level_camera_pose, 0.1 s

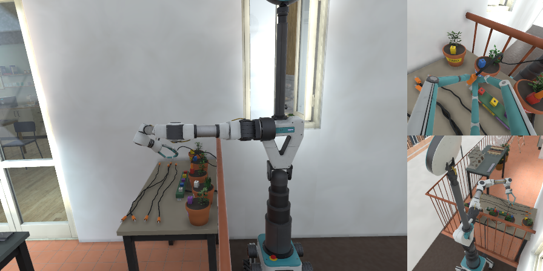R -228 571 1597, 70 56 45, 34 29 -89, 6, tips 0 -20 197, 3 2 200, -4 2 200. Base. Camera 746, -2 27 96, 100 6 0
R443643649570556545534529411006t500500500i500500500m500500500 B500500500

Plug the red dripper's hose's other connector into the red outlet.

R448649646575551543544511411046t500527490i462478475m539478475
